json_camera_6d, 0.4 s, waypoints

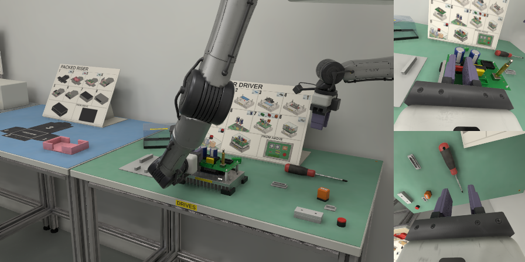R 401 -23 1252, -9 94 33, 58 -22 79, 35. L -3 71 1205, 49 -24 84, 87 15 -47, 18. Base. Camera 1349, 1 -96 -28
{"right": {"position": [0.401, -0.023, 1.252], "rotation": [-0.813, -0.258, 0.522, 0.576, -0.217, 0.788], "gripper": 0.035}, "left": {"position": [-0.003, 0.071, 1.205], "rotation": [0.014, -0.961, -0.278, 0.870, 0.148, -0.470], "gripper": 0.018}, "base": [0.000, 0.000, 0.000]}

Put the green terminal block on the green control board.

{"right": {"position": [0.401, -0.023, 1.252], "rotation": [-0.813, -0.257, 0.523, 0.576, -0.216, 0.789], "gripper": 0.035}, "left": {"position": [-0.003, 0.071, 1.205], "rotation": [0.012, -0.960, -0.278, 0.870, 0.147, -0.471], "gripper": 0.035}, "base": [0.000, 0.000, 0.000]}
